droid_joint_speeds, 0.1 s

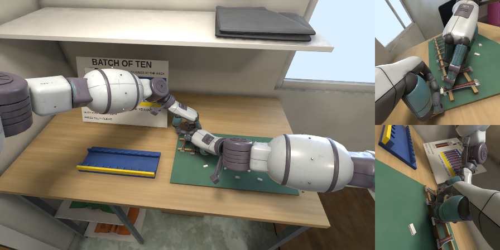R joints 83 49 -90 119 7 -48 45, 669 -66 19, 45 -8 -89, 64 73 25, 0, tips 44 96 117, 39 137 149, 7 49 80. L joints 105 27 -108 73 133 -47 -64, 748 -4 10, -13 -7 -99, -3 100 -6, 0, tips 24 -42 133, 27 -71 136, 9 -54 93. Torso joints 469. Base. Head 0 46. Camera 199 -1 632, 70 0 -71, 0 -100 0

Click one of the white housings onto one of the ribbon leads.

[0.00, 0.00, 0.00, 0.00, 0.00, 0.00, 0.00, 1.00, 0.000, 0.000, 0.000, 0.000, 0.000, 0.000, 0.000, 0.000, 0.000, 0.01, 0.03, -0.01, 0.07, -0.02, 0.03, 0.03, 1.00, 0.000, -0.023, 0.001, -0.001, 0.015, 0.000, 0.000, 0.000, 0.000, 0.000, 0.000, 0.000, 0.00, 0.00, 0.00]
